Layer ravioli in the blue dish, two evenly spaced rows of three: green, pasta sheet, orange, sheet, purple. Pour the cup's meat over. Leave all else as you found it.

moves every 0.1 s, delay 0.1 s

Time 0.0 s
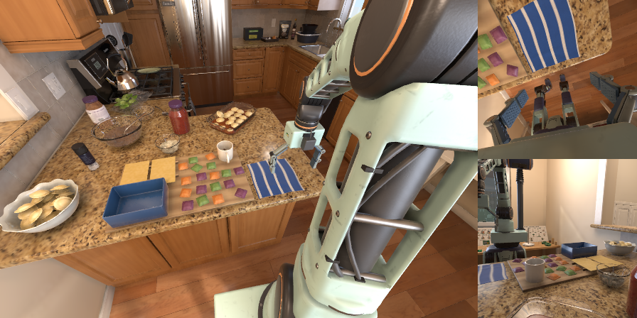C543 R547616360501600500599499516138e533505284

hold
B500501500
B501505501
B503510502
B504515503
B505519504
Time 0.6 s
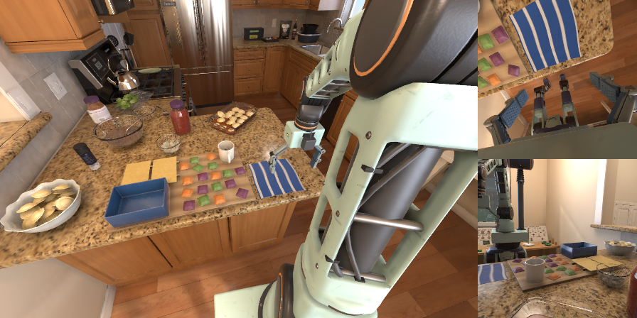C543 R547616360501600500599499516138e532505284

B506523505
B507527506
B507530507
B508534508
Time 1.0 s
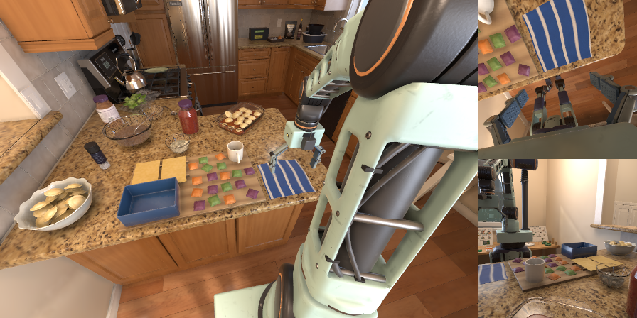C543 R547616360501600500599499516138e531505284

B508535508
B509537508
B509536508
B509537508
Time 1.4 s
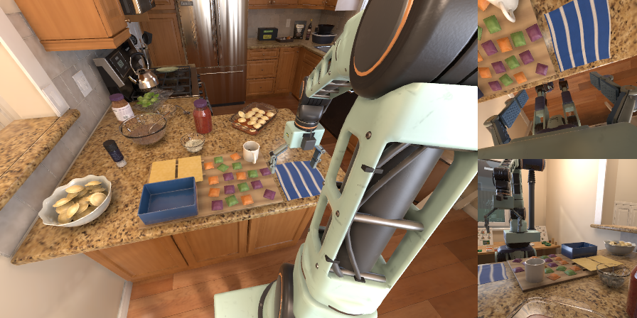C543 R547616360501600500599499516138e533505284

B509536508
B509536507
B508534507
B507531507
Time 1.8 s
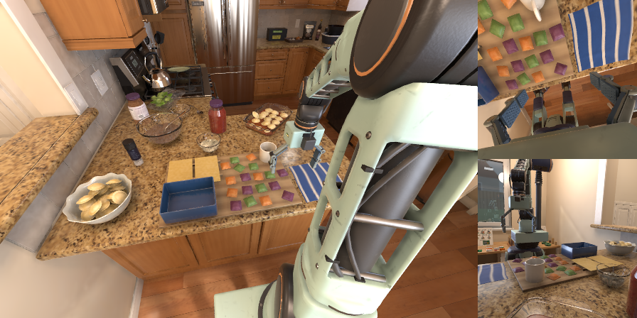C543 R547616360501600500599499516138e533505284

B507528507
B506525505
B505520504
B504516504
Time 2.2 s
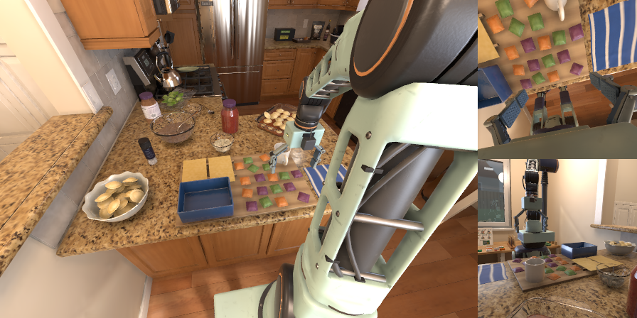C543 R547616360501600500599499516138e533505284

B503512503
B502507501
hold
hold
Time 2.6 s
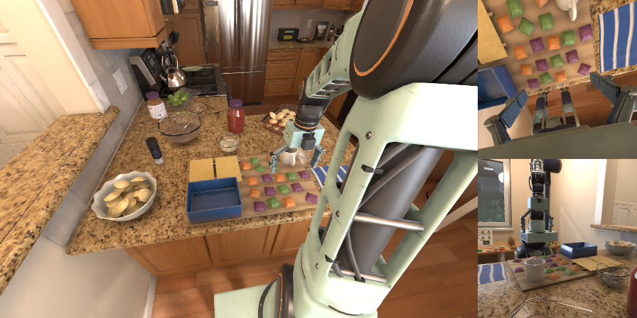C543 R547616360501600500599499516138e533505284

hold
hold
R500502501500504500460
R500505502500509500460
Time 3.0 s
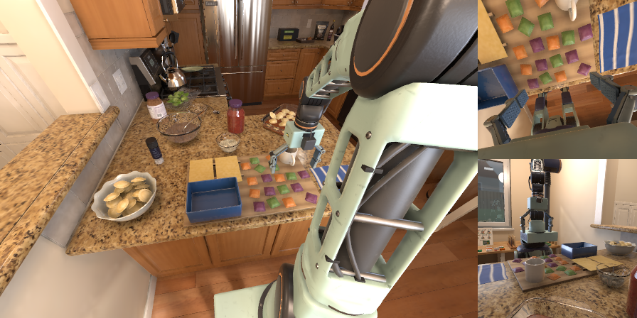C543 R547616360501600500599499516138e533505284

R500508503500514500460
R501509503500517500460
R501510503500519500460
R500510503500519500460
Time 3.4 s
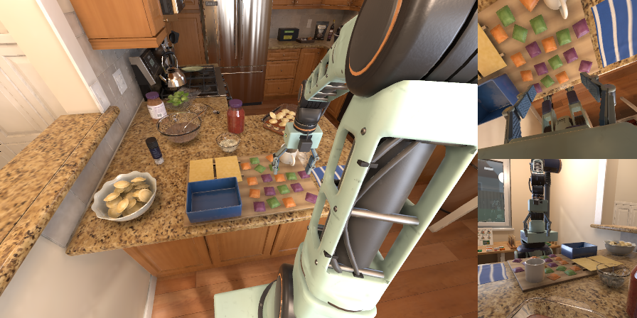C543 R547619361501600500600499497099e533506287

R500510503500519500469
R500509504500519500500
R501509504500519500500
R500509504500519500500
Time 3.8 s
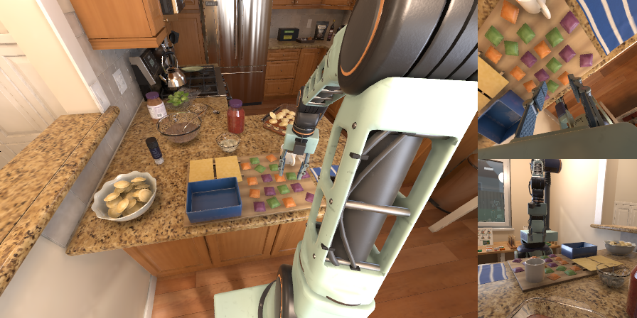C543 R548623363501600500595499468054e533507290

R500509503500519500500
R501510503500519500500
R501510503500519500500
R500509503500519500500
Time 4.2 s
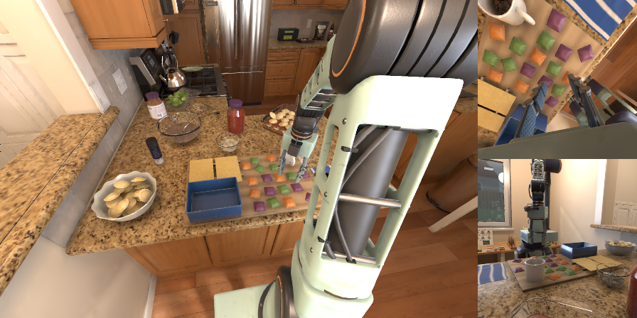C543 R548628364500600500582499442054e533509294

R500509503500519500500
R500510504500519500500
R501510504500519500500
R500509503500519500500
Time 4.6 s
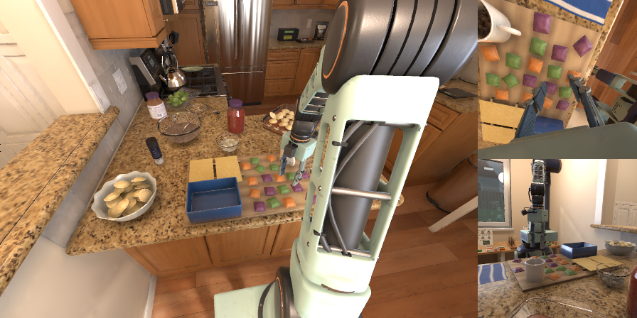C543 R548632366500600500561500421054e532510298

R501509503500518500500
R500510503500517500500
R500513503500515500500
R500516502501512500500
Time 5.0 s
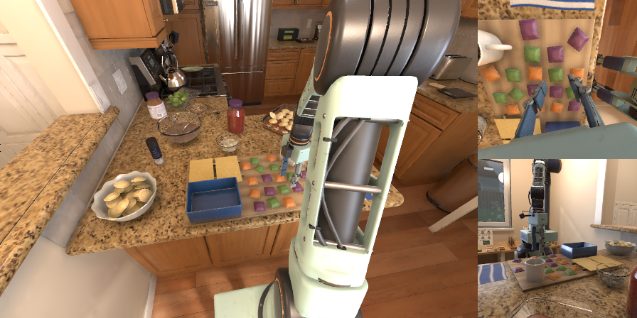C543 R548635367500600499541500409054e531512302

R500516501501506500500
R500514500500502500500
R500508500
hold
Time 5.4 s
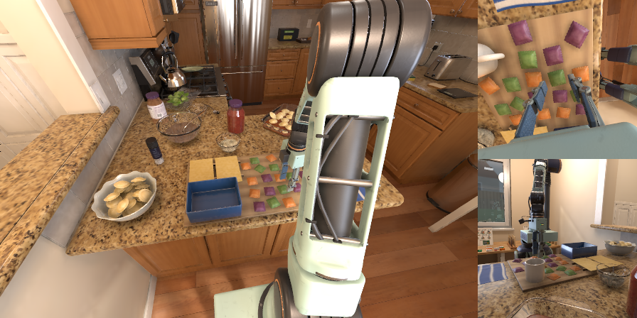C543 R548643368500600500527500404054e531514306

hold
hold
hold
R500501500
R499503500
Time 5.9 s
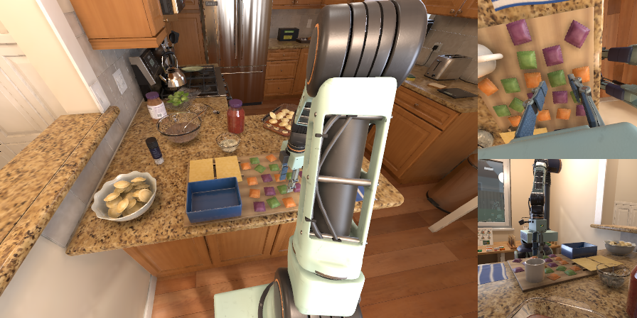C543 R548643368500600500527500404054e531514306

R499504500
R498504500
R498505500
R498505500
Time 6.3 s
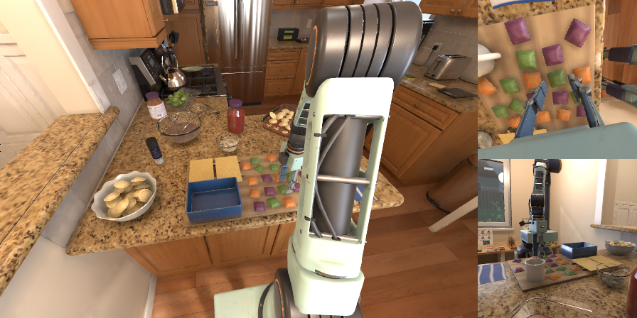C543 R547645368499600500527500404054e531515307

R499505500
R499505500
R499505500
R499504500
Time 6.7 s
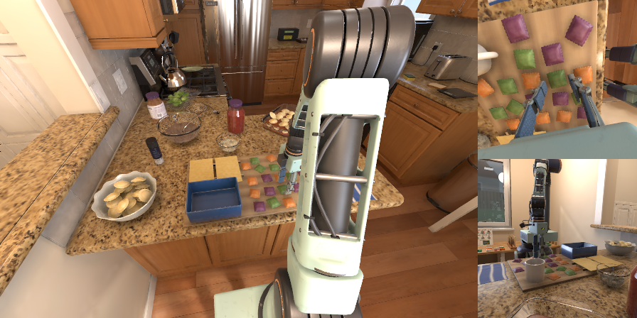C543 R547647368499600500527500404054e531516308

R500504499
R500505499
R500505500
R500504500
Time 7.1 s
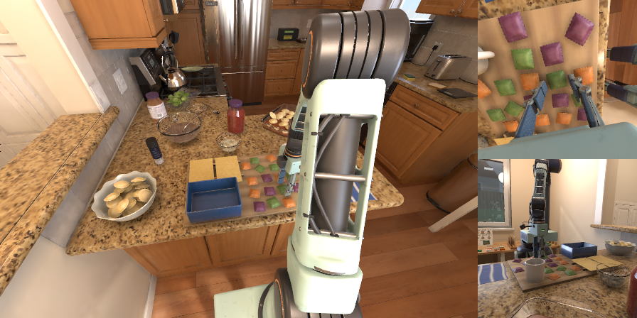C543 R547649368499600500527500404054e531516310

R500503500
R500503500
R500504500
R500504500
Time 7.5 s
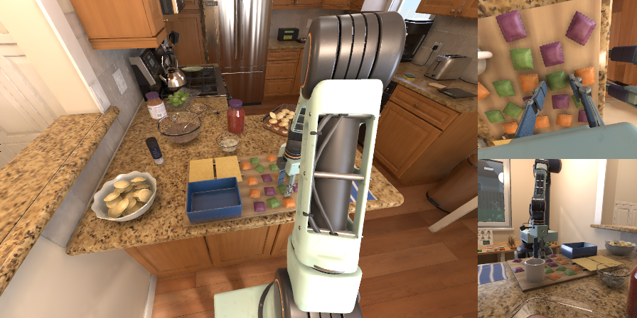C543 R547651368499600500527500404054e531517311

R500503500
R500503500
R500500500
hold
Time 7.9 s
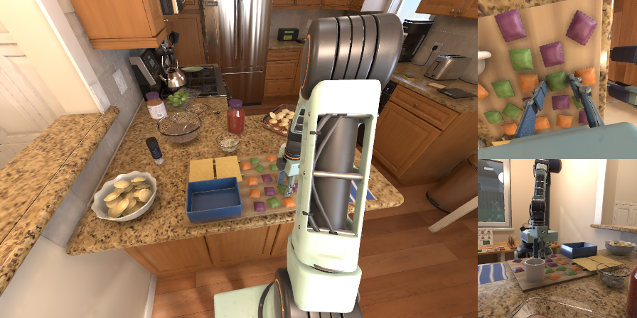C543 R547651368500600500527500404054e531517311

hold
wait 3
R501500500500501500486
hold
hold
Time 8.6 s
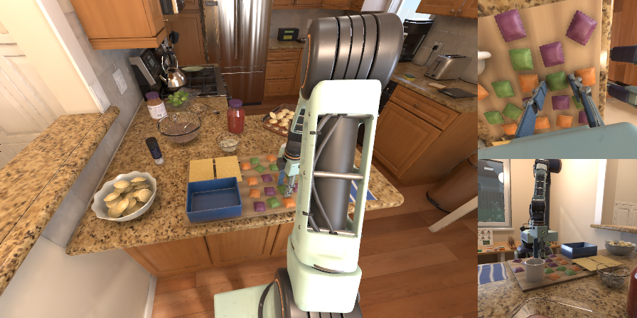C543 R547651368499600500526500404053e531517311

hold
hold
hold
R498488500
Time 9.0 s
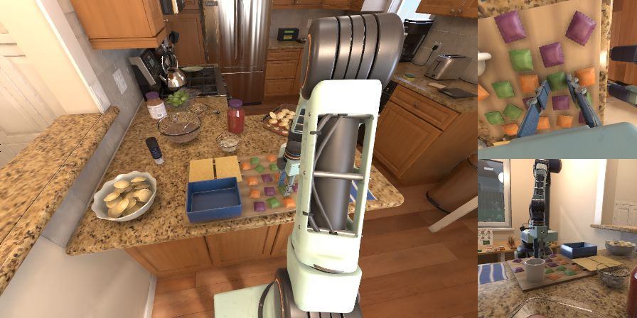C543 R547651368499600500526500403042e531517311

R495475499
R481468495502500500500
R466469491503501500500
R455474489503501500500
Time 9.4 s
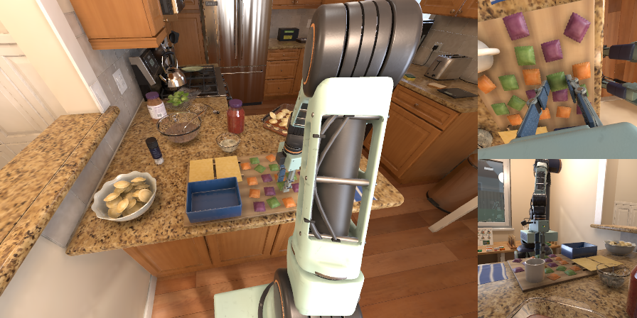C543 R543643367499600501526501403042e529513304

R450479488503502501500
R448482487503502501500
R447482487504502501500
R447484488504502501500
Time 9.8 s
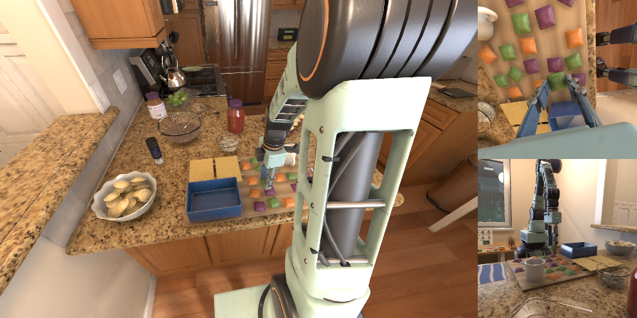C543 R523633362499600507523507403042e523507290

R447486487504502502500
R447490487503502502500
R445493486504502501500
R445495487504502501500
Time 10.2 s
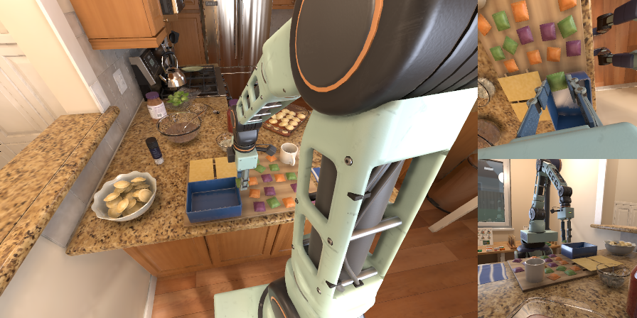C543 R502627357498599513521513403042e520505280

R445495486504502501500
R447495487504502502500
R449497488504501502500
R457502491503501501500
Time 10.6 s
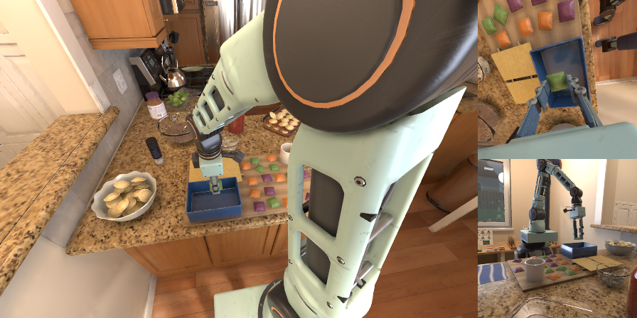C543 R476624350498598520517520404042e516504278

R466507494502501501500
R480511498501501501500
R492512500
R498508501
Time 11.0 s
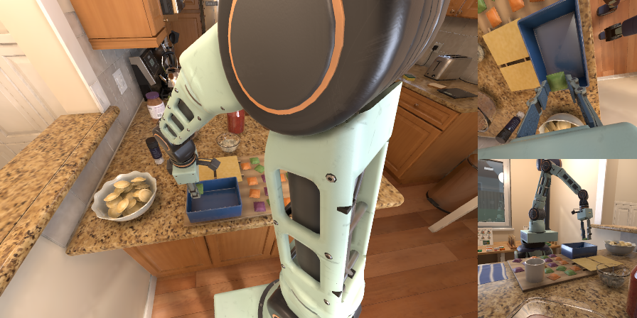C543 R461627348497597523516524404042e510506280

hold
hold
hold
R500510504
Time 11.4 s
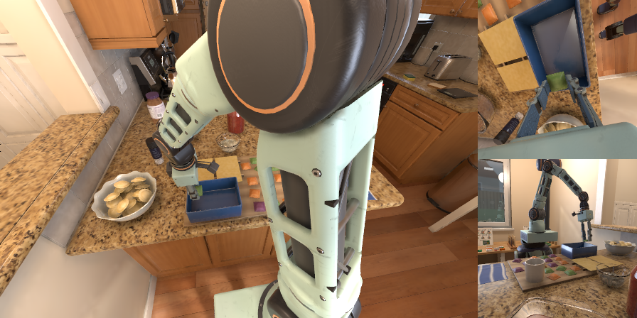C543 R460629348497597523515524404042e509507282

R500520508
R499525509
R499525509
R500523507
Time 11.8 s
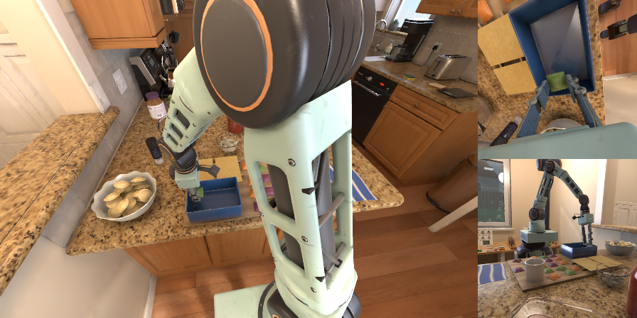C543 R460636350497597523516523404042e505509286

R500520506
R500516504
R499513503
R499510502
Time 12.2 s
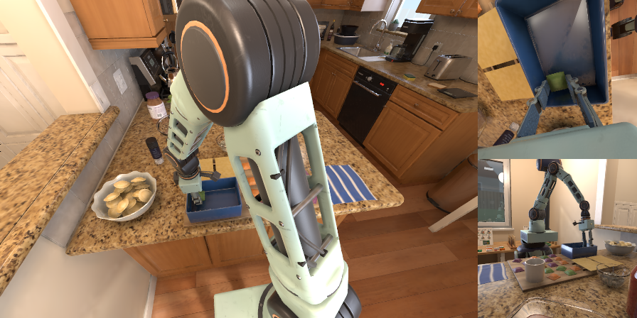C543 R460645353497597523516523404042e500512292

R500507502501500500505
hold
hold
hold
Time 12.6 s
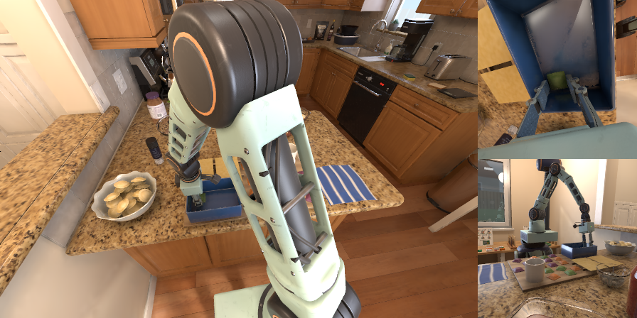C543 R460648354497597524515524404047e498514294

hold
hold
R500489497
R500476494e516490488
R501463491
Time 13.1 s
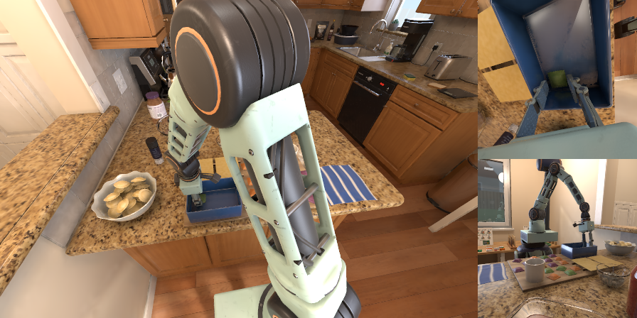C543 R460645353496597524516524404047e499513292

R505456491499500500500
R515460500498496499500
R527469513497491499500
R536485525496488498500
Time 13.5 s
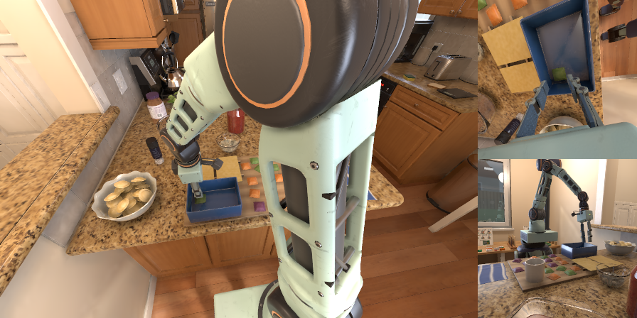C543 R465628352496597523520523405047e510507284

R540498531496487498500
R541504533496486497500
R543504534496485497507
R543503534496485497500
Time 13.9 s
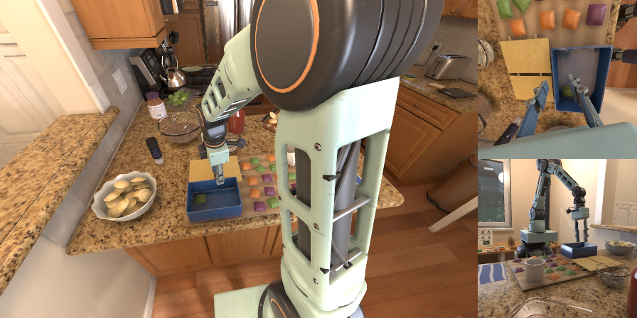C543 R482626365496599516539516409047e515507288

R541504533496486498500
R542506533496486498500
R541509532497486497500
R541513532497486497500
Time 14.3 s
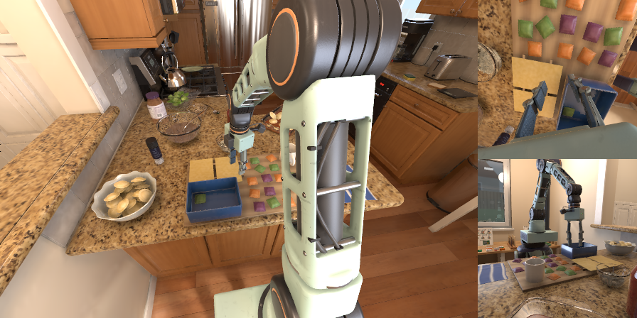C543 R500628379496600508558509419054e519512300

R539516532497486498500
R538517530497487498500
R536517528498488498500
R528518522498491498500
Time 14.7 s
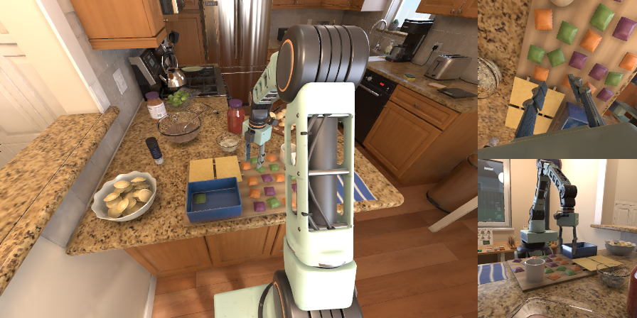C543 R515634391498600503572503431054e525520315

R519519516499493498500
R510517509
R504514503
R502507500
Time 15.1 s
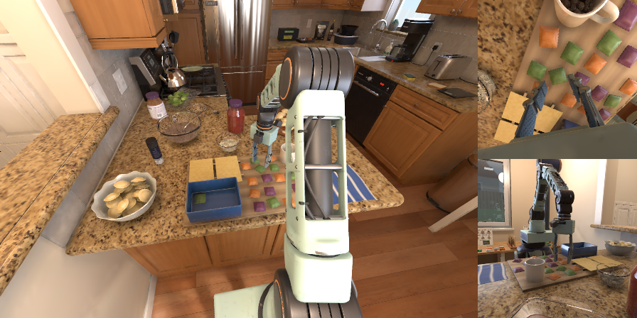C543 R524643399500600500579500439054e528527324

R500502500500500500500
R500500500
hold
hold
hold
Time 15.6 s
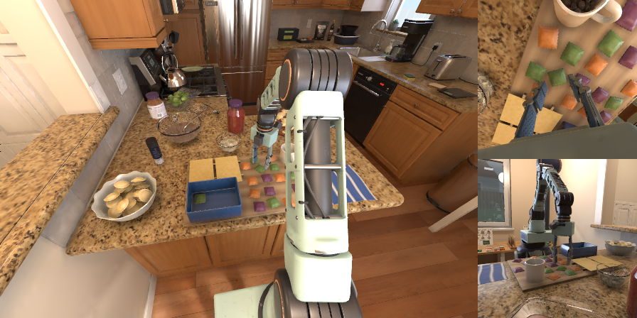C543 R525644399500600500579500439054e528528325

R501505500
R502511500
R502513499
R502511500
R501510500
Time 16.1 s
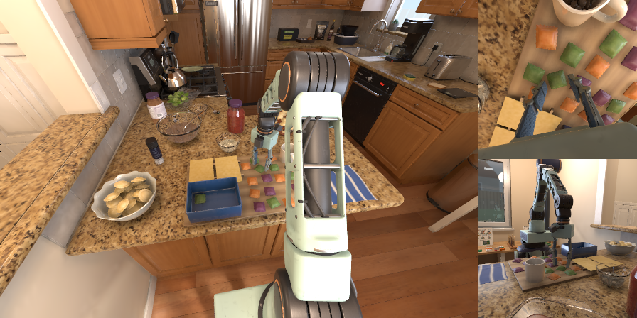C543 R525647398500600500579500439054e528530326

R501509500
R500506500
R500504500
hold
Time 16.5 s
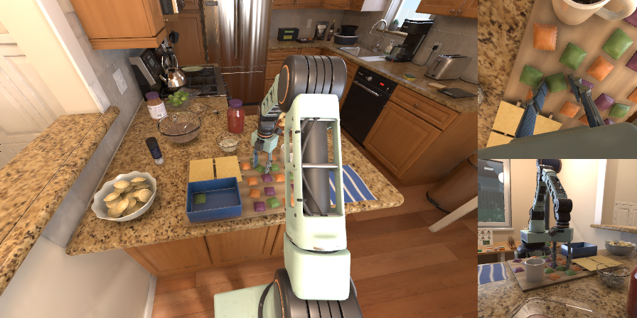C543 R526651398500600500579500439054e529531327

R500502500500499500500
hold
R500502500500500500490
R500502500500500500490
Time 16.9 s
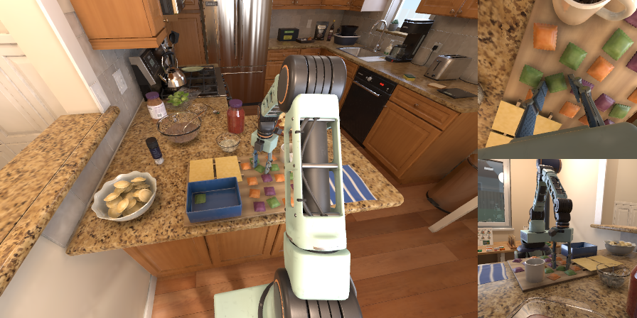C543 R526651399500600500579500439054e528531327

R500502500500500500490
R499503500500500500494
hold
hold
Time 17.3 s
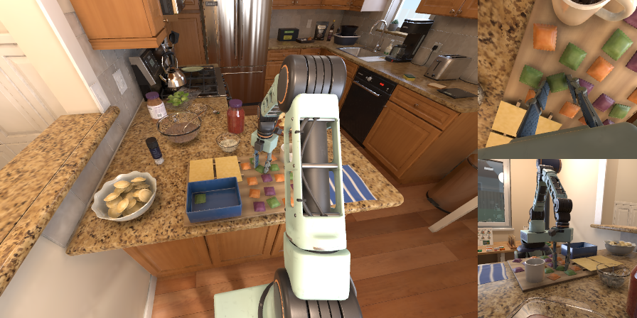C543 R526651399501600501579500439043e528531327

hold
hold
R499491499
R497479498500501500500
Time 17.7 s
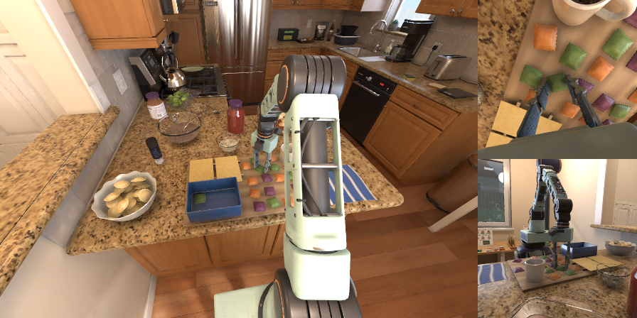C543 R526651398501600501579500439042e528531327

R489468490501505501500
R479467480502509502500
R470471473503512502500
R466476468504514502500
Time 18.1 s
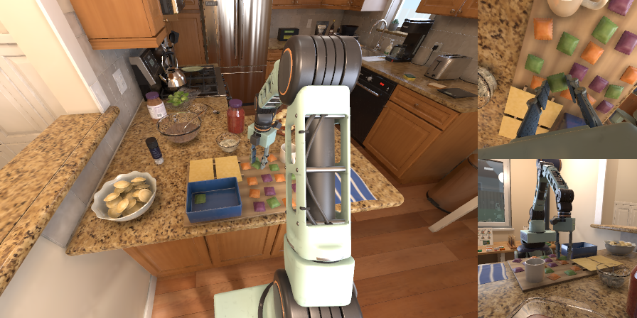C543 R519638393499600503573503432042e526523319

R465479466504515502500
R464480465504516503500
R464484465503516503500
R462487464503516503500
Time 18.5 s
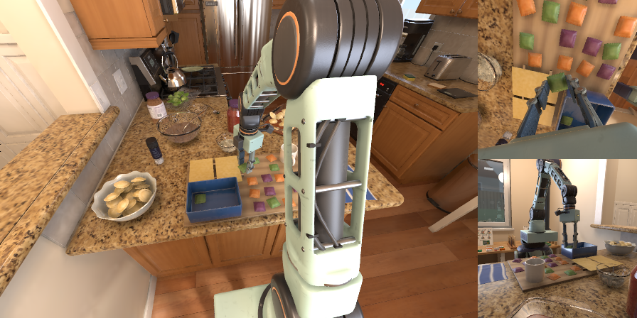C543 R504629378497599511555511417042e521512302

R462491464504516503500
R463493464504516503500
R463494464504516503500
R466496468503515502500
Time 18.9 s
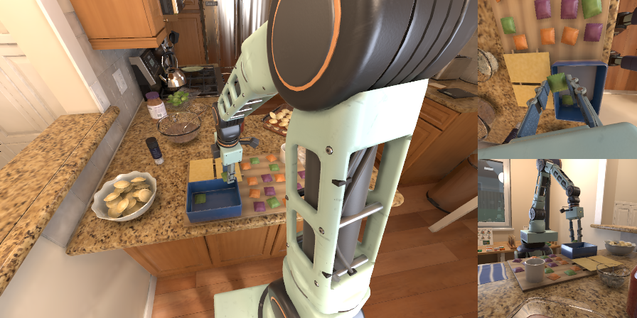C543 R488625362496598519533519408042e518506286

R471501473503513502500
R477507481502510502500
R487511490501506501500
R494512498
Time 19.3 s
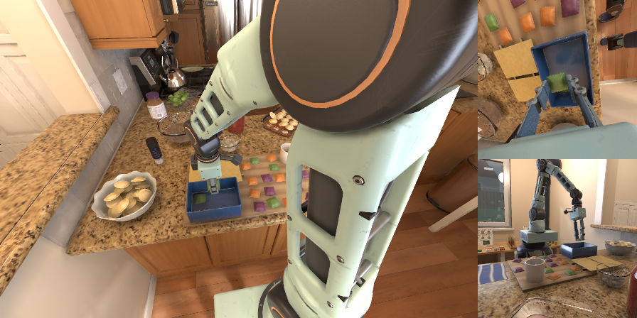C543 R476627352497597524517524404042e516505278

hold
R500502501
hold
hold
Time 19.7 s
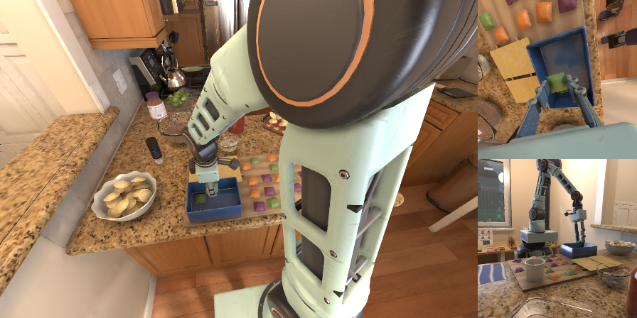C543 R475629352497597524516524404042e515505280

R500510503
R500520505
R500526506
R500524506
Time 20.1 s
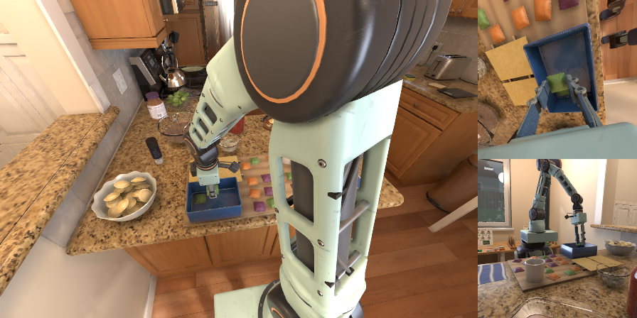C543 R475635353497597524516524404042e513506283

R500521505
R499519504e494507516
R499516503e495506514
R500512503
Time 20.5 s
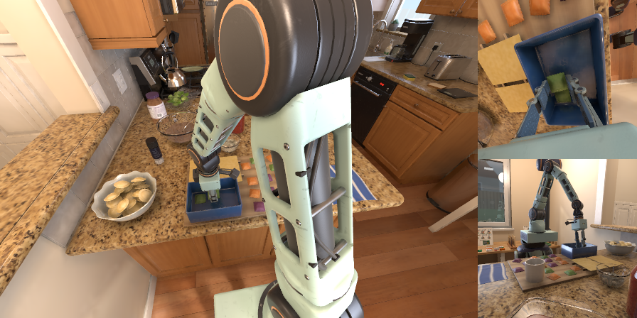C543 R475644355497597524516524404042e508509291

R500509502
R499506502500500500505
R500503501
hold
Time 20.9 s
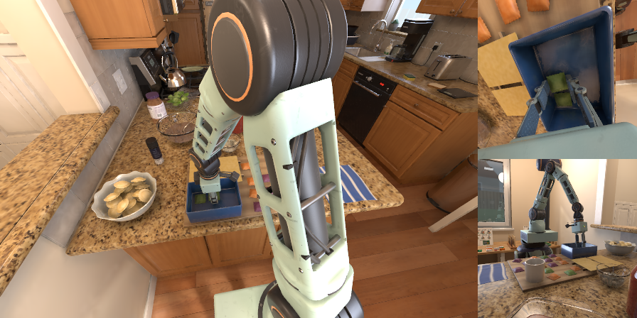C543 R474648356497597524516524404046e506511294

hold
R500500500
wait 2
R500488497
R501474494
